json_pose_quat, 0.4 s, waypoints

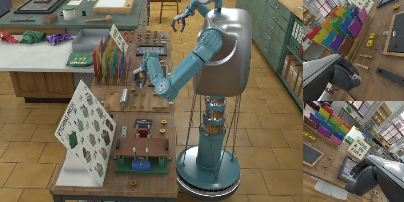R 345 -421 210, 0 0 -100, 100 0 0, 27, tips 14 26 124, 21 68 125, 4 68 125. L 454 100 33, -12 3 -99, -96 26 13, 7, tips 15 -36 124, 24 -58 125, 7 -58 125. Base. Camera -79 1668 949, 24 -81 -53, -96 -29 0
{"right": {"position": [0.345, -0.421, 0.210], "rotation": [0.001, -0.708, -0.706, 0.000], "gripper": 0.027, "thumb": [0.014, 0.026, 0.124], "index": [0.021, 0.068, 0.125], "middle": [0.004, 0.068, 0.125]}, "left": {"position": [0.454, 0.100, 0.033], "rotation": [0.040, 0.605, -0.794, -0.049], "gripper": 0.007, "thumb": [0.015, -0.036, 0.124], "index": [0.024, -0.058, 0.125], "middle": [0.007, -0.058, 0.125]}, "base": [0.000, 0.000, 0.000]}

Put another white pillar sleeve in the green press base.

{"right": {"thumb": [0.015, 0.026, 0.124], "index": [0.021, 0.067, 0.125]}, "left": {"position": [0.434, 0.167, 0.091], "rotation": [0.041, 0.630, -0.774, -0.046], "gripper": 0.000, "thumb": [0.016, -0.049, 0.119], "index": [0.022, -0.050, 0.122], "middle": [0.006, -0.052, 0.122]}}
